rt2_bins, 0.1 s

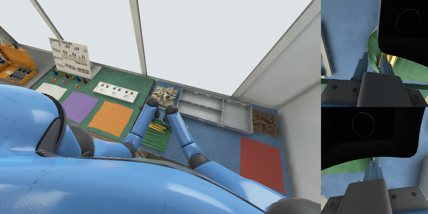R 446 60 44, 0 0 -100, 100 -3 0, 2. L 462 182 44, 1 0 -100, -99 15 -1, 30. Base. Camera 95 20 896, 49 15 -86, 29 -96 0

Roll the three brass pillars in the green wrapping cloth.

0 128 128 128 128 128 128 255 129 129 127 128 128 128 174 128 128 128
